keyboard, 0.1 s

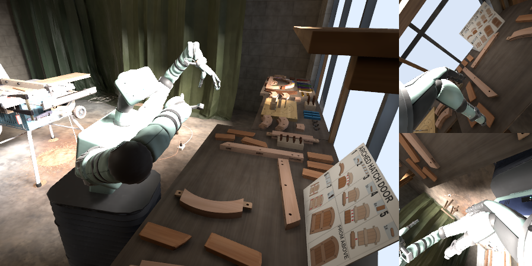R -75 301 884, 0 -25 97, -21 95 24, 81, tips 13 -10 103, 18 89 104, 3 90 105. L 51 294 1179, 0 100 0, -90 0 44, 81, tips 13 10 103, 18 -89 104, 3 -90 105. Base. Camera 641, 1 43 90, 100 -1 0

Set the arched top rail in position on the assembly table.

R> d28 r10 s10 i6 e8 j14
